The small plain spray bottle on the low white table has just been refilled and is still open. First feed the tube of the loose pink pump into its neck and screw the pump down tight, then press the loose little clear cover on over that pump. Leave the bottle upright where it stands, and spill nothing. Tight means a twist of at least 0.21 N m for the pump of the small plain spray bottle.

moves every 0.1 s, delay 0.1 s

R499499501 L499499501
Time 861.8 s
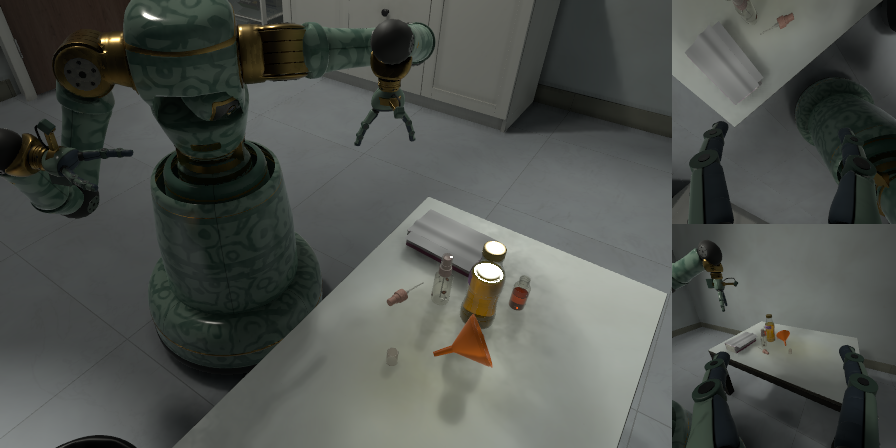C540 R414604403598507482482496402083t500451596i500549597e367650449 L519615444500600500401500484083t500550596i500451597e535594502

L501499500499500500500
L505499497497499500500
L513498492493497501500e499507502
L523498487489495501500e498513501
L533499484485493501500e496516502
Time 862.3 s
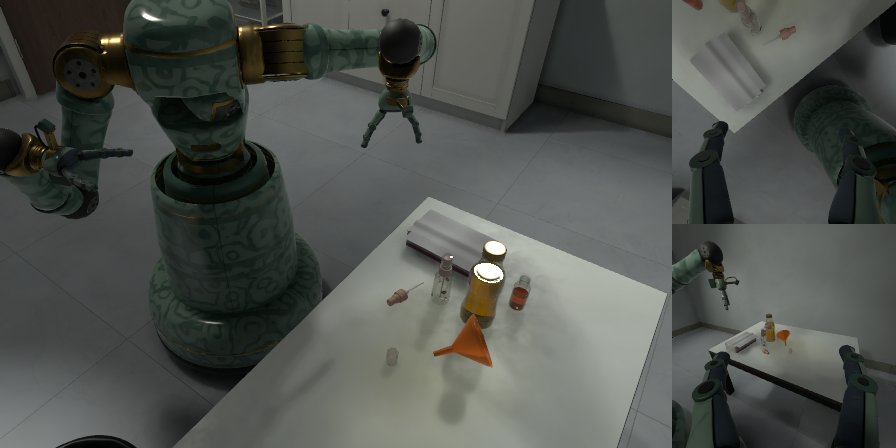C540 R414604403598508482483496402083t500451596i500549597e367651449 L525615441499600490402497480083t500550596i500451597e534597502

L543501483482492500500e495520501
L552504484481492499500e495524498
L558510486482491497500e494529495
L560517490483490496500e493531491
L558526492486491496500e492533487
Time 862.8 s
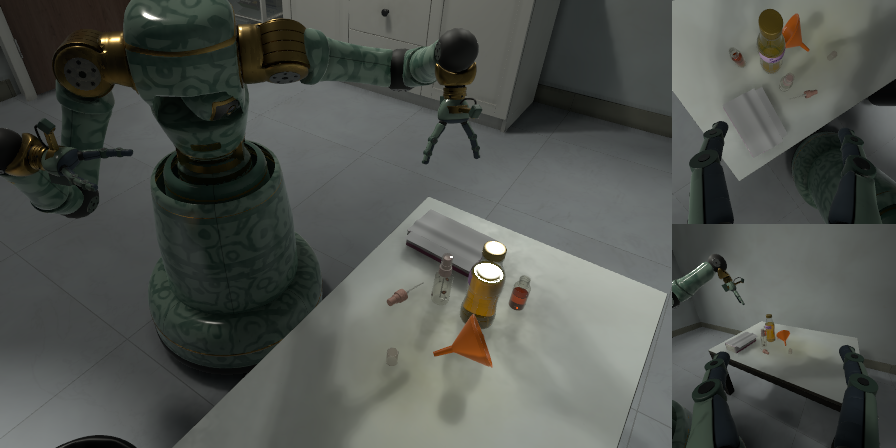C540 R414604403598508482483496402083t500450596i500549597e367650449 L554620432506591459406490467083t500550596i500451597e531611501

L553534492489493495500e492533481
L545540491493495494500e492530477
L536543489496498494500e493526475
L526542487499500495500e494522474
L517538486501501496500e494518475
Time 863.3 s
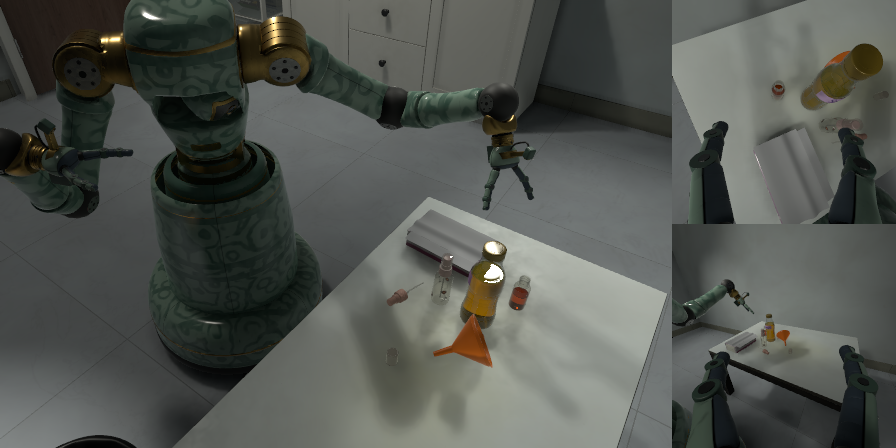C540 R414604403598508482483496402083t500450596i500549597e367650449 L576639427516584449408494461083t500550596i500451597e527624492

L510530486502502496500e495513478
L505522489501503496500e496508483
L502513493501502498500e497505489
L501505497
hold
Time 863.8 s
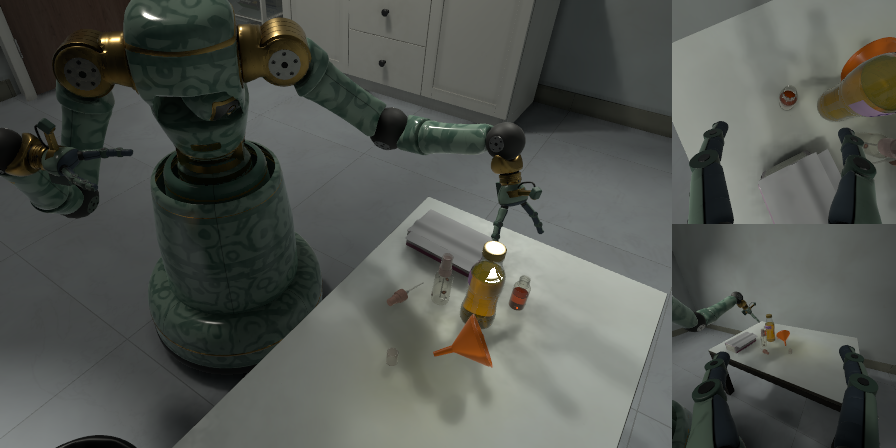C540 R414604403598508482483496402083t500450596i500549597e367650449 L580653421519585451407500464083t500550596i500451597e525630481

hold
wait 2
L499498501
L498497501
hold
hold
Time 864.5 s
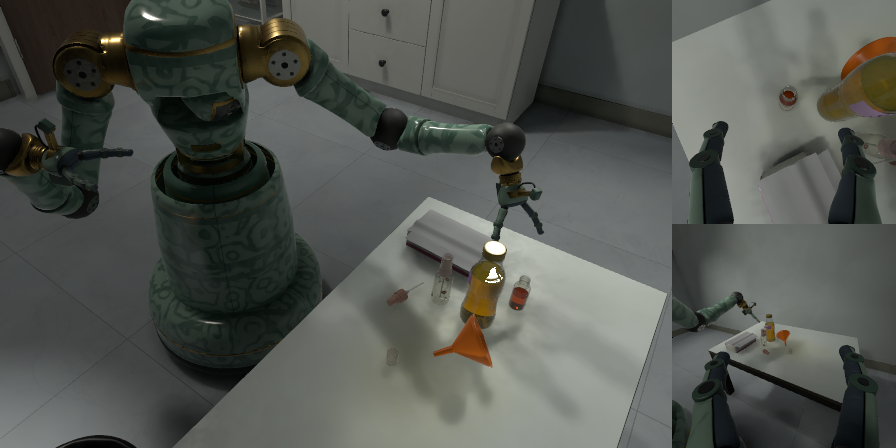C540 R414604403598508482483496402083t500450596i500549597e367650449 L580652421519585451407500464083t500550596i500451597e525630481

L500502499t500499500i500502500
L500506496t500489500i500512500
L501512492t500488500i500512500
L501516490500500499500t500489500i500511500
L501518488t500492500i500511500
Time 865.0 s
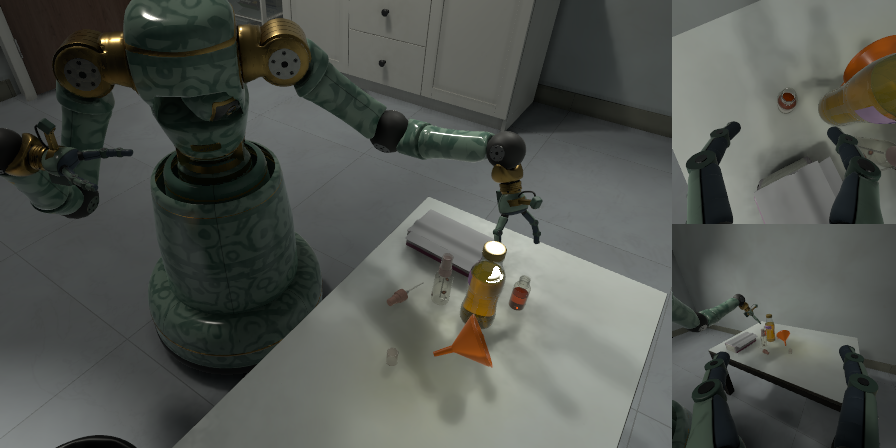C540 R414604403598508482483496402083t500450596i500549597e367650449 L580657417519585451407500464064t500538597i500463597e524631479

L501518488t500494500i500510500
L502517489t500495500i500504500
L502516491t500495500i500504500
L502514492t500502500i500506499
L502512493t500491499i500523495
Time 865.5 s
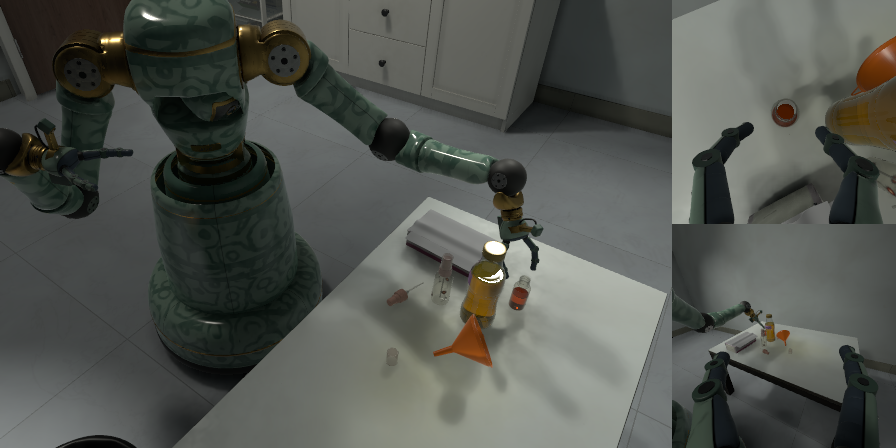C540 R414604403598508482483496402083t500450596i500549597e367650449 L582666412519585451407500464048t500530597i500471597e524632473

L502512494t500498500i500500499
L501511494t500497499i500500501
L501508495t500501500i500489502
L501505498
hold
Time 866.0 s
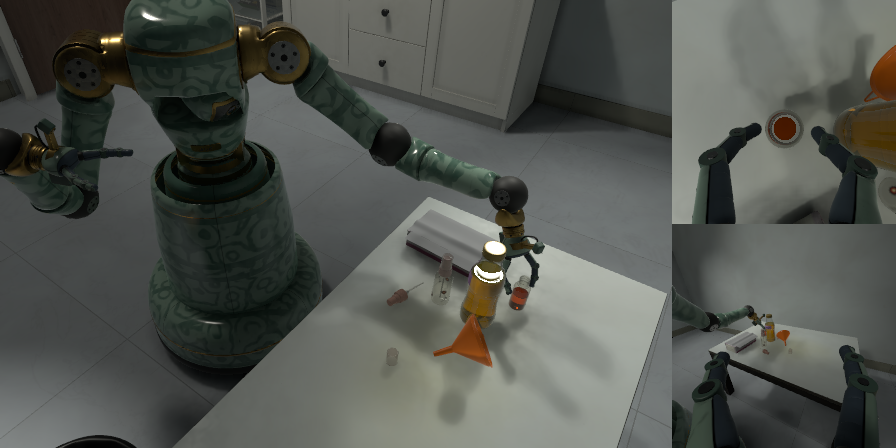C540 R414604403598508482483496402083t500450596i500549597e367650449 L583673409519585451407500464042t500527596i500475597e524631467

L499499500
hold
hold
hold
R505505499500501500500t500508500i500488500 Lt500495500i500505500
R512513498500502500500t500512500
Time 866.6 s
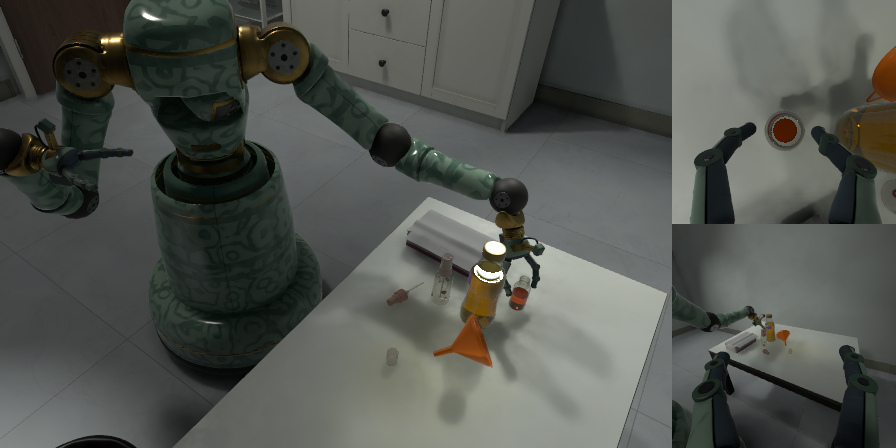C540 R414604403598508482482496402083t500451597i500549597e368651450 L583673409519585451407500464043t500527597i500473597e524631467

R521523497500504500500t500511499i500490499 Lt500495500i500505500
R529532496501506501500t500509499i500490499 Lt500495500i500505500
R534538495501507501500t500507500i500496500 Lt500495500i500506500
R537540495501507501500t500506500i500495500e517504527 Lt500495500i500506500
R537541495501507501500t500505500i500496500e503500521 Lt500494500i500506500
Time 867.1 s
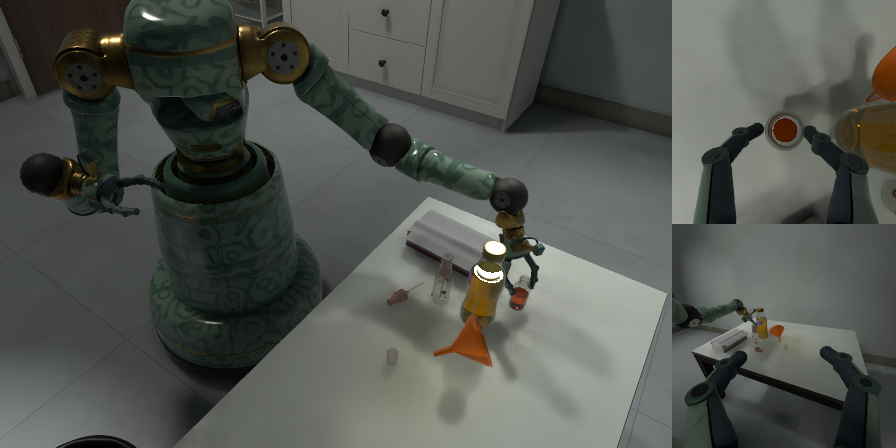C540 R429620401596509473473497404055t500467596i500533597e378654463 L583673409519585451407500464028t500519597i500481597e524631467

R537542495501507501500t500497501i500492500e496498513 Lt500497499i500504499
R537542495501507501500t500498500i500498500e499499506 Lt500493497i500511496
R537541495501507501500t500502500e505501501 Lt500490496i500518493
R538540494501507501500i500495500e508502494 Lt500489496
R538539492501507500500i500501500e509502487 Lt500488496
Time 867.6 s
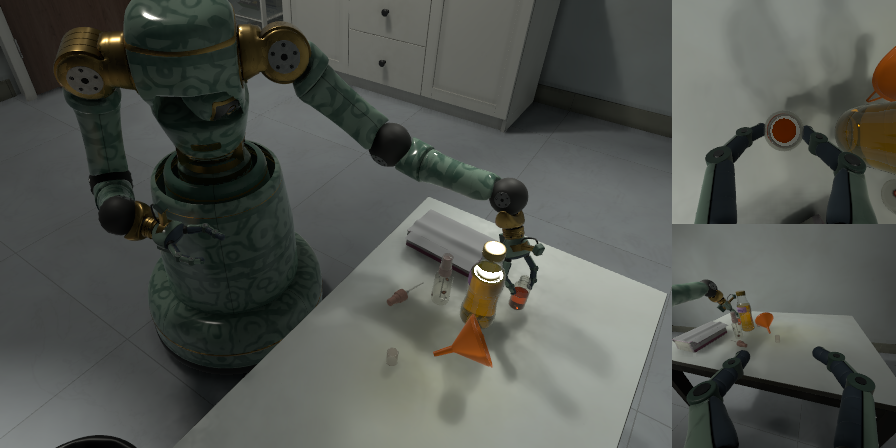C540 R450643397591511461461499408048t500469597i500528597e379654466 L583673409519585451407500464024t500518596i500483597e524631467

R538539491501507500500t500503500i500494500e512502481 L499495501
R538538489501507501500t500501500i500503500e516502476 L499491502
R537535486501506501500e521501473 L498483506
R535530485501505500500t500499500e526499474 L495474511
R526522489501503500500e522498480 L490467515
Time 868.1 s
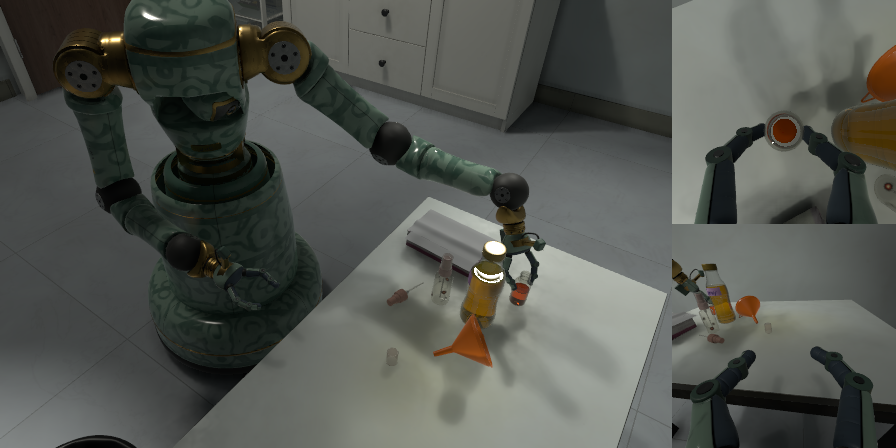C540 R471664391586513451450500413045t500472597i500528597e389655454 L582668410519585451407500464024t500518596i500483597e524631472

R516513492 L486463517
R507506496 L480463516500501500500
L476464514
R499499500 L471467510500502500500
L467470506500503500500
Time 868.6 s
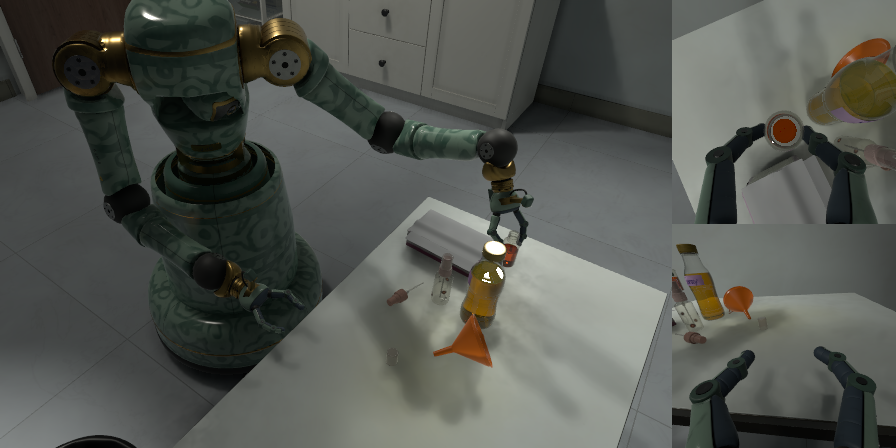C540 R477669388585514449449500414047t500471597i500529597e392654449 L573649418519585451406501465024t500518596i500483597e523632483

L463474502500503500500
L461477498499503500500
L459481495499503500500
L458485493500503500500
L457489490500503500500
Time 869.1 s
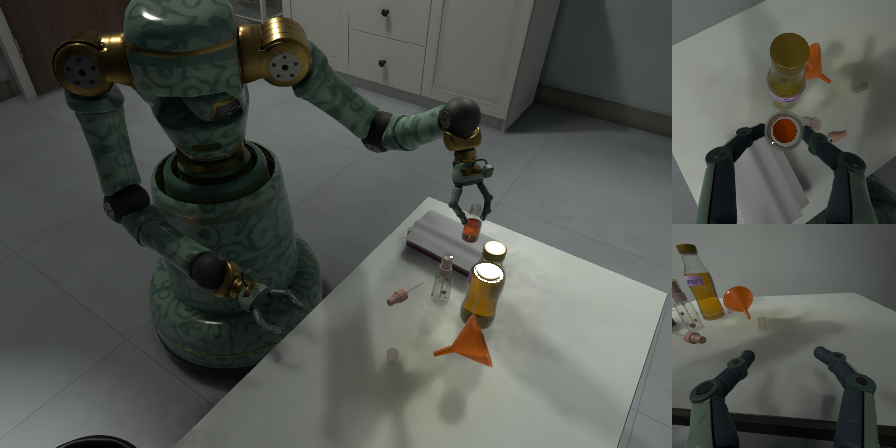C540 R477669388585514449449500414047t500471597i500529597e392654449 L552637417516585449405501470024t500518596i500483597e520635485

L457492488500503500500
L458495486
L458498485500502500500e503498493
L458501484500503501500e507494494
L459505483500503501500e504498489
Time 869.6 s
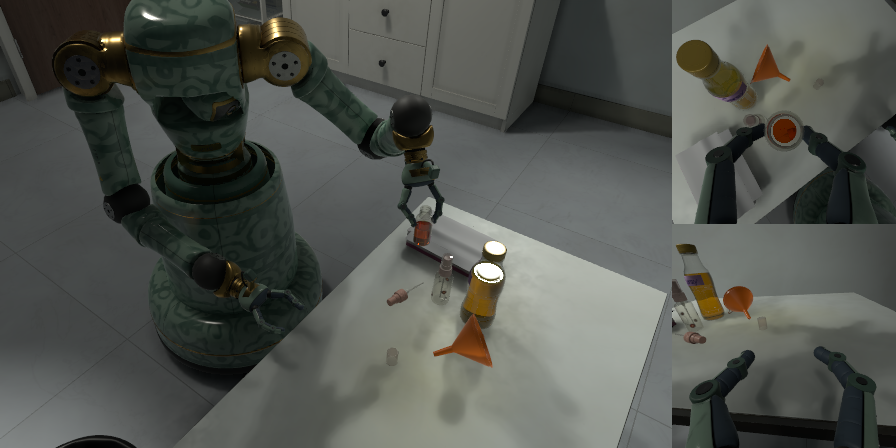C540 R477669388585514449449500414047t500471597i500529597e392654449 L529635410514585449403501475024t500518596i500483597e520636482

L460508481500503500500
L462510480500503500500
L464514480500503500500
L465517479499503500500
L467521478499503500500
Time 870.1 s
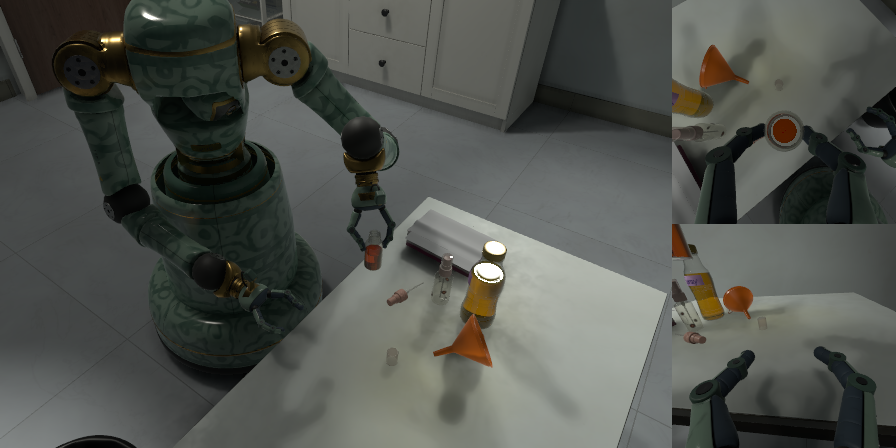C540 R477669388585514449449500414047t500471597i500529597e392654449 L509641399511585448402500480024t500518596i500483597e516639472

L470524478500503500500
L475527479500502500500
L479530479500502500500
L483534480e478512491
L488536481
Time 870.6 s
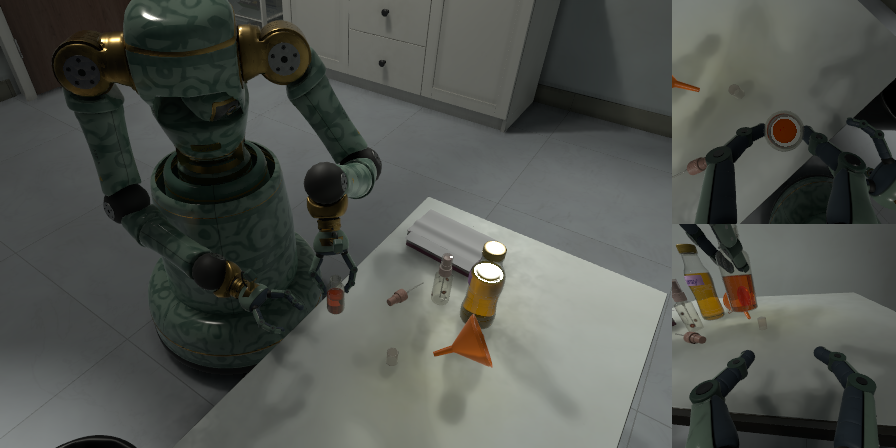C540 R477669388585514449449500414047t500471597i500529597e392654449 L495656387508585448401500484024t500518596i500483597e506646465

L492533484
L496528488
L498520494
L499512498
L500506500
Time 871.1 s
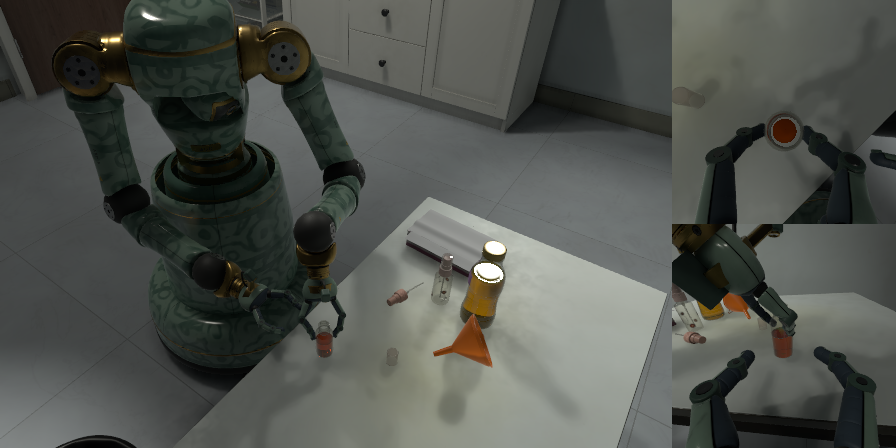C540 R477669388585514449449500414047t500471597i500529597e392654449 L492672380508585448401500485024t500518596i500483597e501648463

L500503501
hold
hold
hold
hold
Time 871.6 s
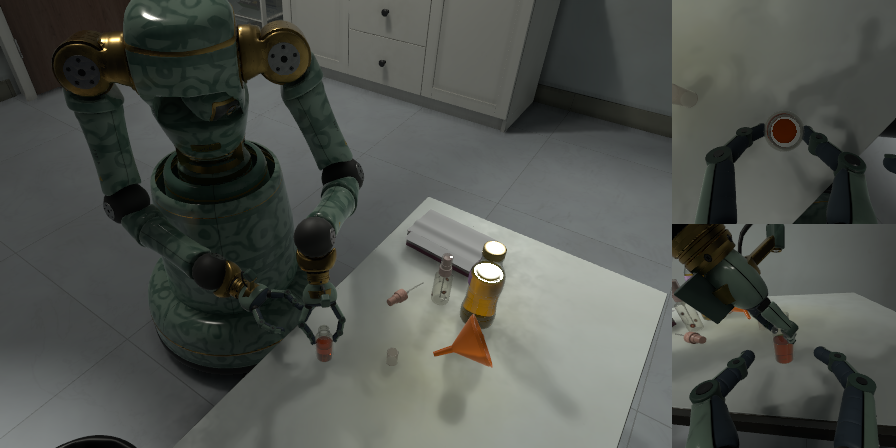C540 R477669388585514449449500414047t500471597i500529597e392654449 L492673380508585448401500485024t500517596i500483597e500648464

hold
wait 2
R500498501
hold
R500498501
hold
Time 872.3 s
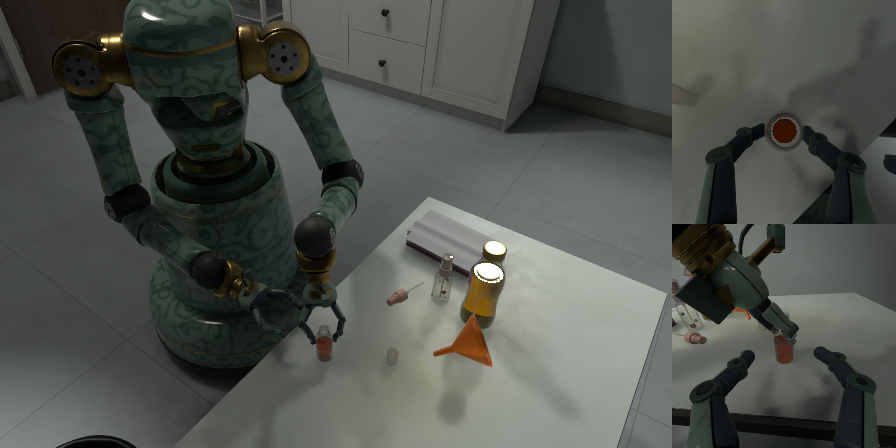C540 R477669388585514449449500414047t500471597i500529597e392654450 L492673380508585448401500485024t500517596i500483597e500648464

hold
Lt500491498i500512497
Lt500497499i500504499
Lt500501500i500499500
Lt500503500i500497500
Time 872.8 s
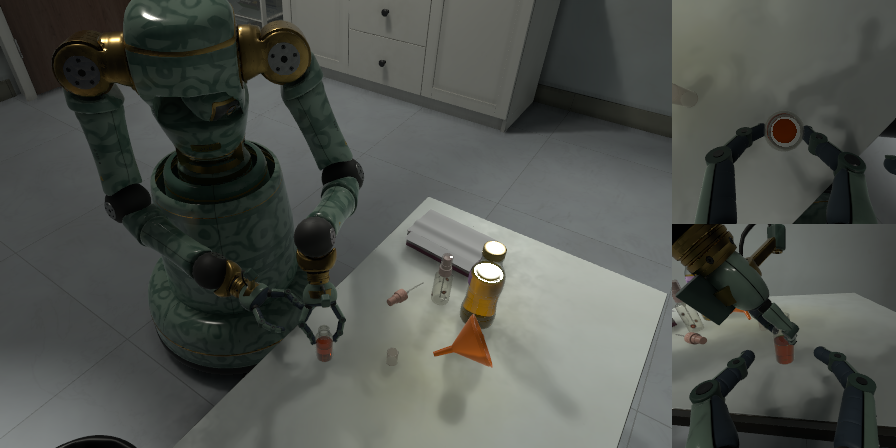C540 R477669388585514449449500414047t500471597i500529597e393654450 L492673380508585448401500485025t500518596i500482597e500648464

Lt500505500i500495500
Lt500509500i500492500
Lt500507500
Lt500504500i500496500
hold
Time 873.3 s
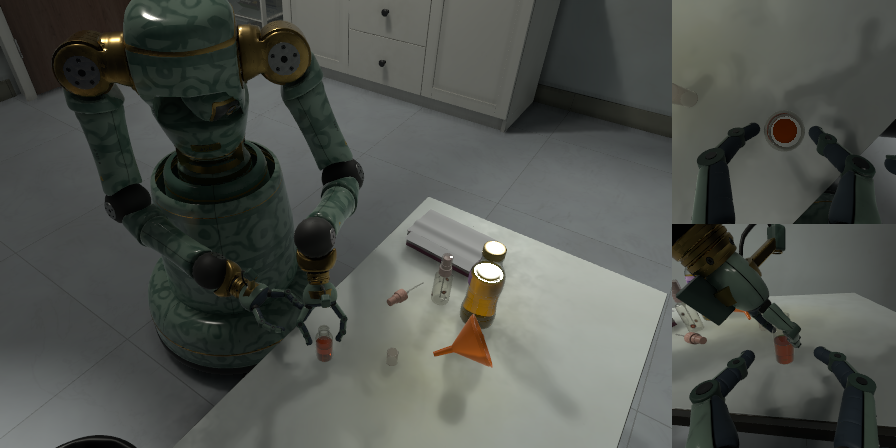C540 R477669388585514449449500414047t500471597i500529597e392654450 L492673380508585448401500484043t500527596i500474597e500648464

hold
L500498501
L500494502
L500488505500501499500
L500478510504504498500
L502470515508508497500
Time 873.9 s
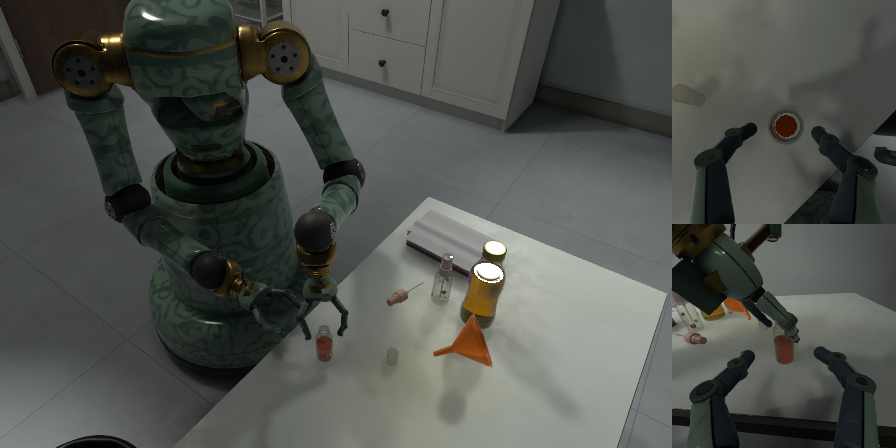C540 R477669388585514449449500414047t500471597i500529597e392654450 L492668382508586450401502487043t500527596i500474597e502648464

L507467519515514494500e523484487
L512468522521519491500e528478482
L518474523524523490500e530473482
L523481523526525490500e537464486
L528491523527526489500e541456491
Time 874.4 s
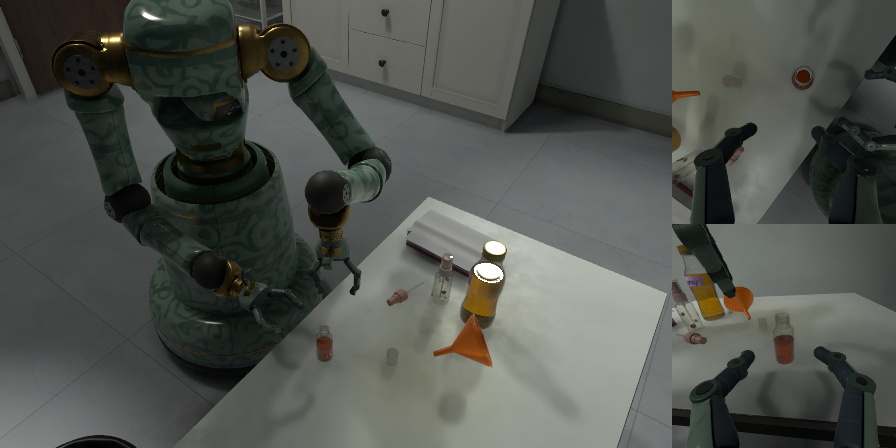C540 R477669388585514449449500414047t500471597i500529597e392654450 L500654394510598482405515527043t500527596i500474597e518634456

L532501522527526489500e535456494
L532510520526525490500e525462494
L531516517526524490500e516470493
L528521515523521491500e506482492
L523523512519518492500e500495494
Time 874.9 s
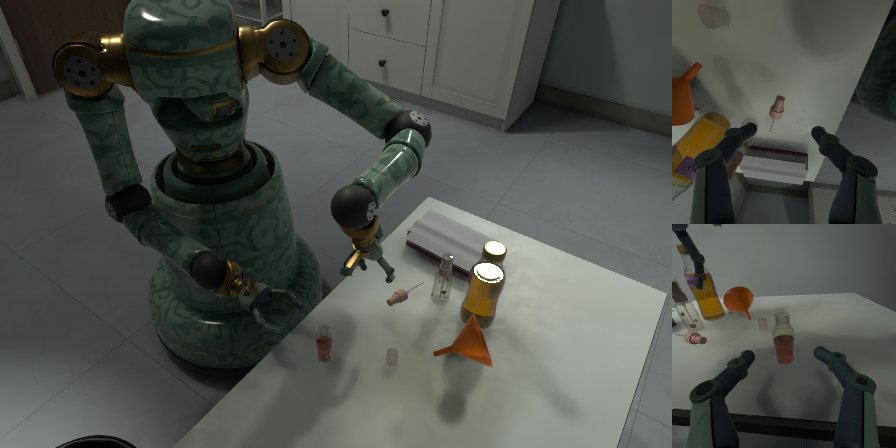C540 R477669388585514449449500414047t500471597i500529597e392654450 L517660405529593521430506571043t500527596i500474597e530616454

R499499501 L515519508513513494500
L507513505507507497500
L503506503
L500501501500501500500
hold
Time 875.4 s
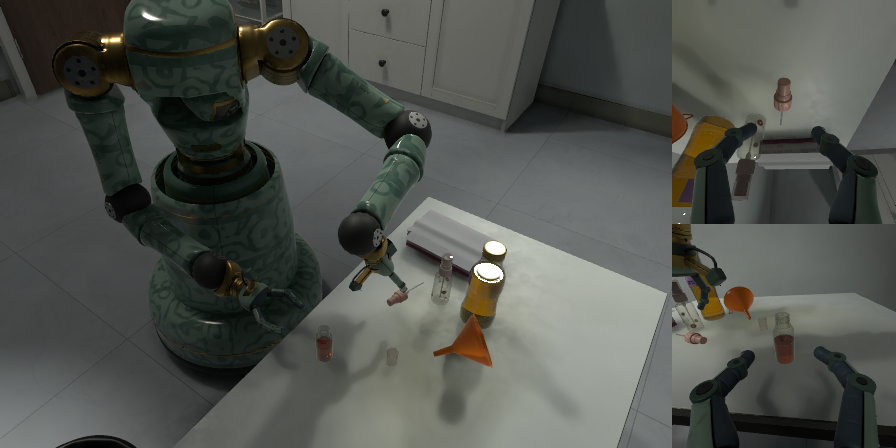C540 R477669388585514449449500414047t500471597i500529597e392654450 L522666407538588528440500580043t500527596i500474597e530617453

hold
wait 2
R503500498i500499500 L501503501i500501500
R508503496t500505499i500492499 L503508502t500495499i500508499
R514506493t500501500i500499500 L506514504t500497500i500502500
R518507491t500506499i500493499 L507519505500501500500t500495500i500507499
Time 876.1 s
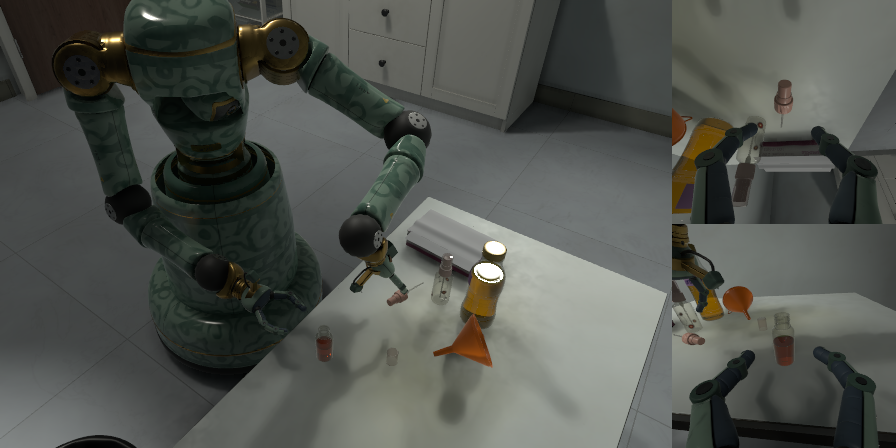C540 R480670387585514449449500414041t500473596i500525597e394653445 L523669408538588528440500580037t500525596i500477596e530618454

R518506490t500499500i500501500 L507519506t500500501i500498500
R516504491t500499500 L507516505t500501500
R514502492 L506514505
R512501494 L505511504t500501500
R508500496i500501500 L503507503
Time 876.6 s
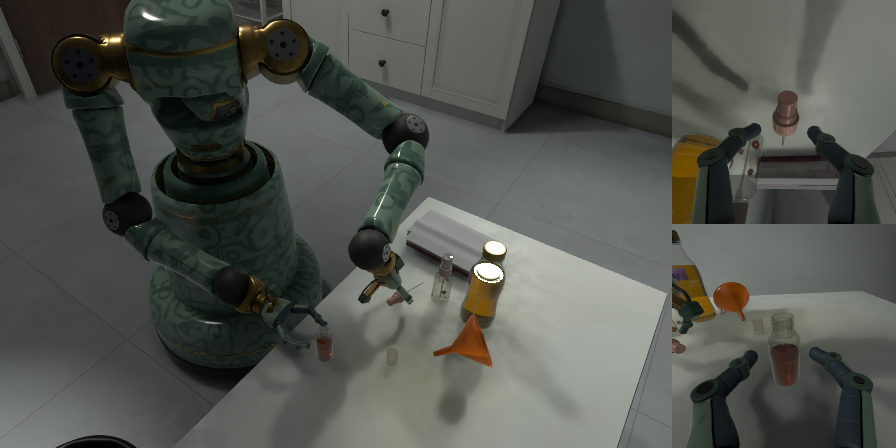C540 R489673382585514449449500414041t500473596i500525596e400648432 L527679410538588528441500581037t500524596i500476596e529620455

R505499497 L501504503
L500502502
hold
hold
hold
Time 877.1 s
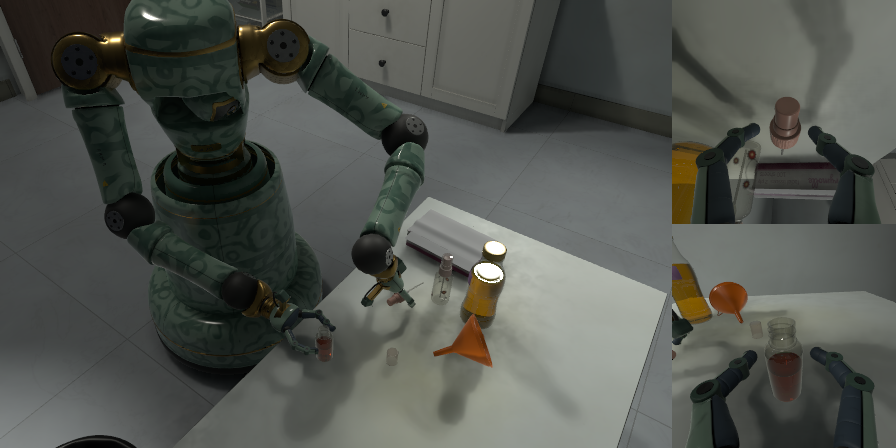C540 R491674380585514449449500414042t500473596i500526596e402646430 L528681411538588528441500581038t500525596i500476596e529620456

hold
Rt500505500i500495500 L499498500t500495500i500505500
hold
Rt500505500i500495500 Lt500495500
Rt500505500i500495500 L499499500t500495500i500505500
Rt500505500i500495500 Lt500495500
Rt500505500i500495500 Lt500495500i500504500
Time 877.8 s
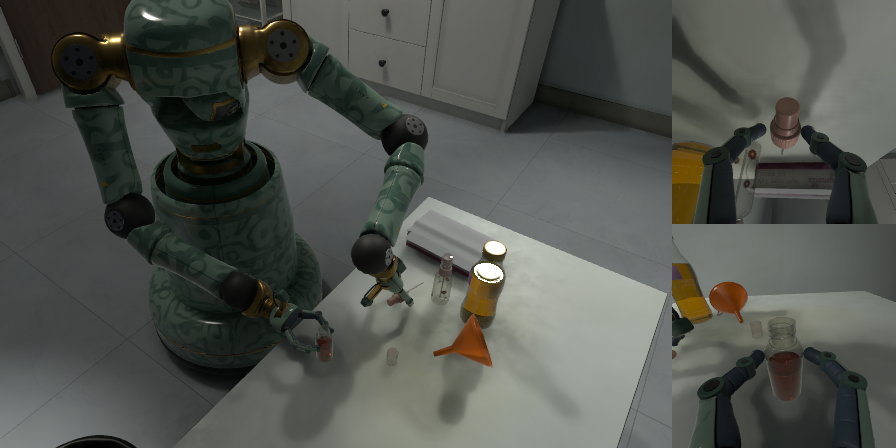C540 R491674380585514449449500414028t500481596i500519597e402646430 L528681411538588528441500581024t500517597i500482596e529620456

Rt500501500i500498500 Lt500495500i500504500
Rt500504499i500494499 Lt500498500i500502500
Rt500508497i500487496 Lt500495498i500509498
Rt500511496i500484494 Lt500491496i500515495
Lt500489496i500516494
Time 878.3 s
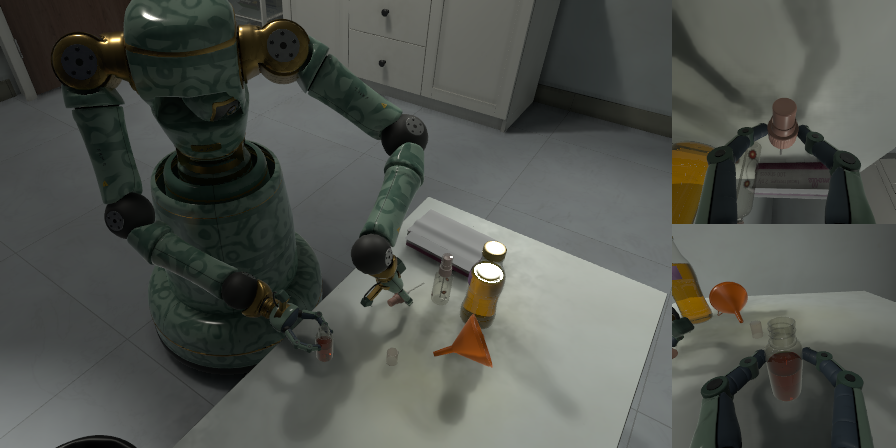C540 R491674380585514449449500414024t500482596i500518596e402646430 L528681411538588528441500581020t500515596i500484597e529620456

Rt500511497i500484495 L499498500t500489496i500517494
R500499501 L496494499
L493488496499500500500
R499500501 L488478492495498503500
L483469488491497507500
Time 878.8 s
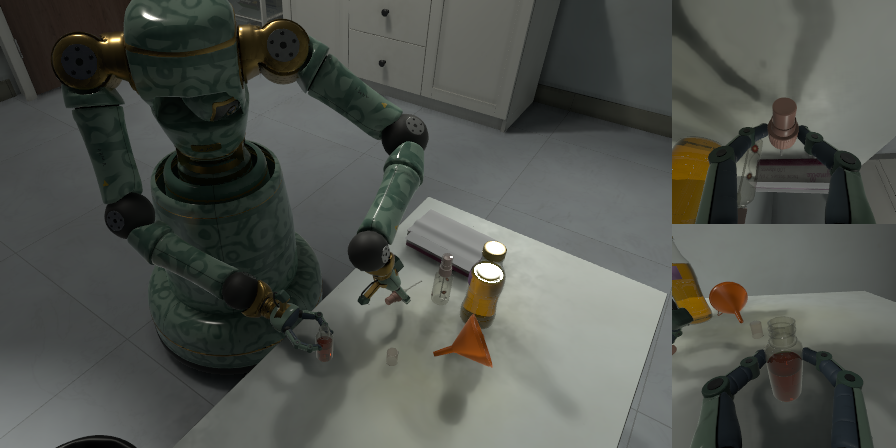C540 R491674380585514449449500414024t500483596i500518596e402646430 L525676409536590525440501580019t500514596i500484597e529619455

R499500501 L480464486483494513500
L479463486476492518500
R499500501 L479463485472490522500
L478464483470490523500e513479522
L476466482470489524500
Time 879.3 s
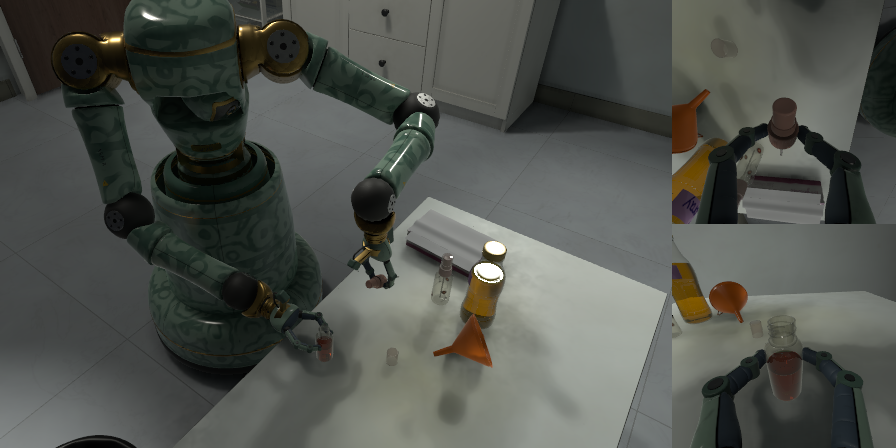C540 R491674380585513449449500414024t500483596i500518596e402646429 L513657399502599485426511567019t500514596i500484597e536610464

L475469481470489524500
L473476478469490524500
L471484475469490523500
L472494474471490522500
L473503477473491520500
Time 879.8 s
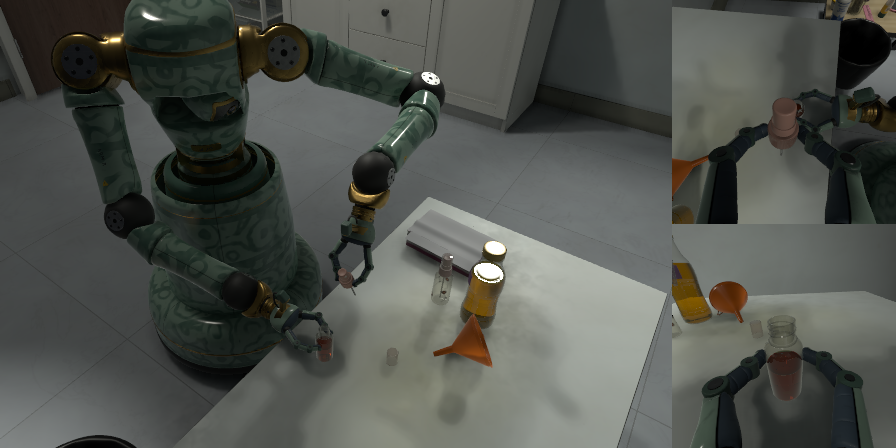C540 R491674380585513449449500414024t500482596i500517596e402646429 L498646386472569434411507545019t500514596i500484597e537609472

L480507484480493515500
L488507491487496510500
L494504495494498505500
hold
hold
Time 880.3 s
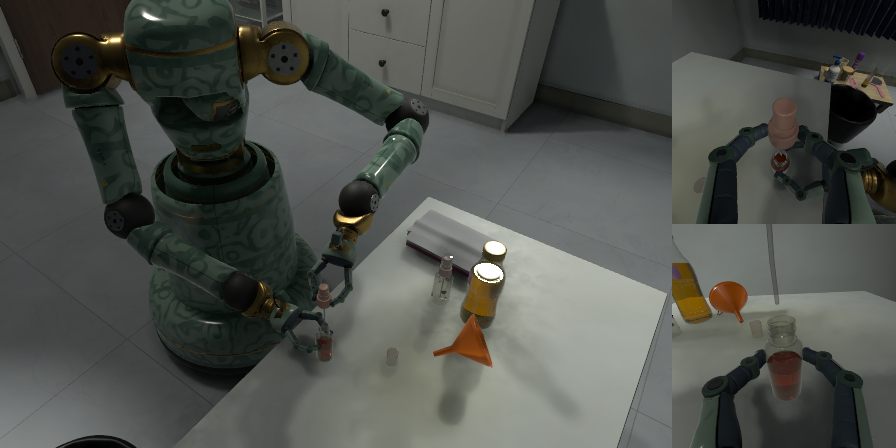C540 R491674380585513449449500414024t500482596i500517596e402646429 L492649380467548419407500537019t500514596i500484597e532621473

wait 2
Rt500515494i500478490 L499500501t500485494i500523489
Rt500517493i500476489 L499503500499500499500t500483493i500524488
L498508499i500525487
Ri500476489 L498512499
L498517500
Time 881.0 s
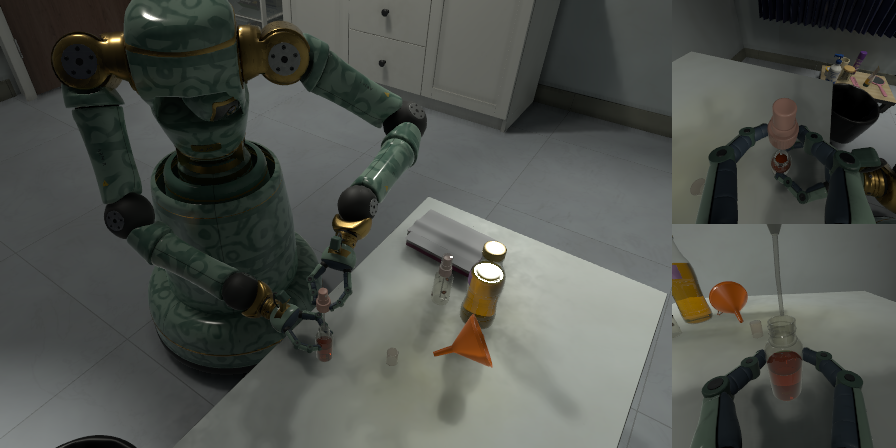C540 R491674380585513449449500414023t500483596i500517596e402646429 L492652380468548418407501537018t500514596i500485597e530623473

L499521501
L499521501
L500518501
L499512501
L499507500
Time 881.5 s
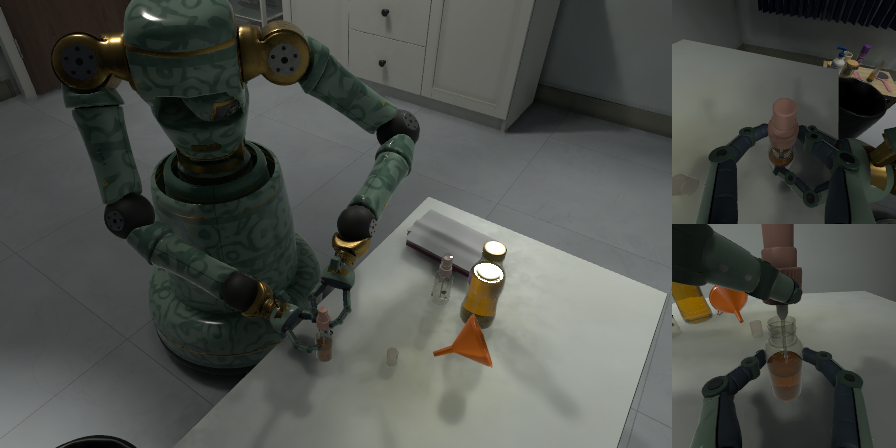C540 R491674380585513449449500414023t500483596i500517596e402646429 L492662380468548418407501537018t500514596i500485596e528627473

R499500501
hold
L500499501
hold
L499499501
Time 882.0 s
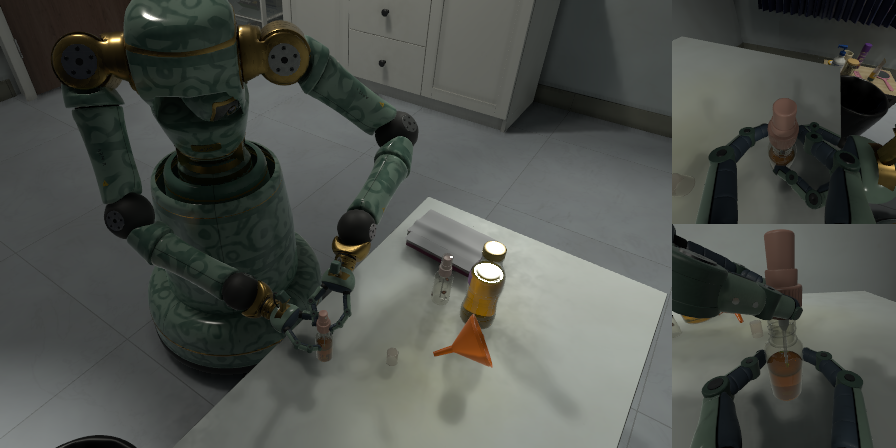C540 R491674380585513449449500414023t500483596i500517596e402646429 L492663380468548418407501537018t500514596i500485596e527628473

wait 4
L500500501
L500501502
L499502502499500501500
L499503501
L499505501
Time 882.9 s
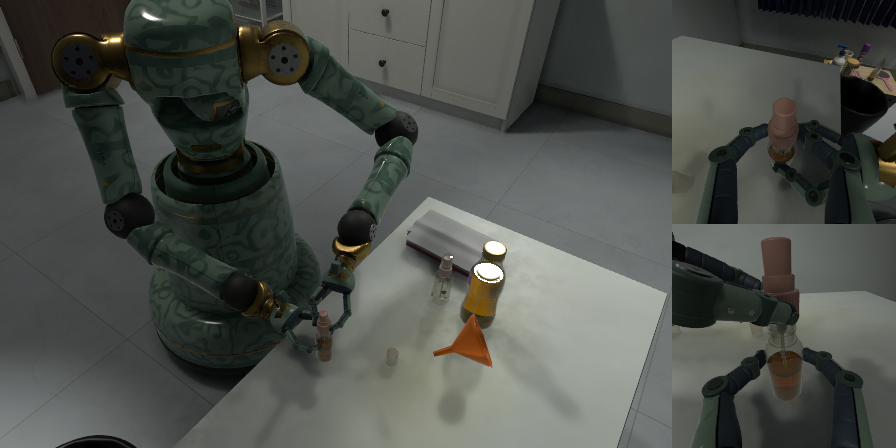C540 R491674380585513449449500414023t500483596i500517596e402646429 L492664380467547418407500537018t500514596i500485596e527628473

L499506501500502500500
L499505501501503500500
L499502500500505500500
L499501500500507500500
L498499500500507500500
